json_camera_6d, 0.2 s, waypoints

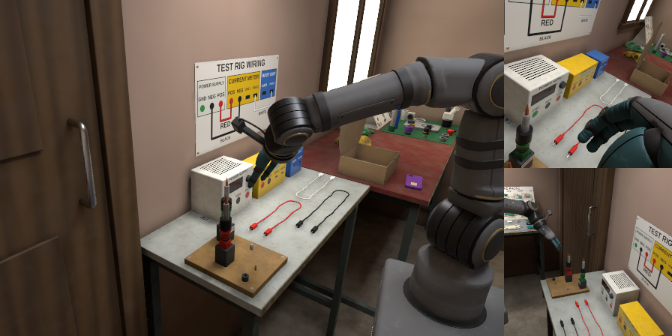R 10 22 762, -45 74 50, 42 -33 85, 40, tips 12 13 104, 20 65 105, 6 66 105. Base. Camera 559, 5 -92 -38
{"arm": {"position": [0.010, 0.022, 0.762], "rotation": [-0.789, -0.594, 0.158, 0.416, -0.327, 0.849], "gripper": 0.040, "thumb": [0.012, 0.013, 0.104], "index": [0.020, 0.065, 0.105], "middle": [0.006, 0.066, 0.105]}, "base": [0.000, 0.000, 0.000]}

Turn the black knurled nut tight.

{"arm": {"position": [0.013, 0.022, 0.761], "rotation": [-0.787, -0.599, 0.144, 0.408, -0.331, 0.851], "gripper": 0.040, "thumb": [0.013, 0.013, 0.104], "index": [0.020, 0.065, 0.105], "middle": [0.005, 0.065, 0.105]}, "base": [0.000, 0.000, 0.000]}
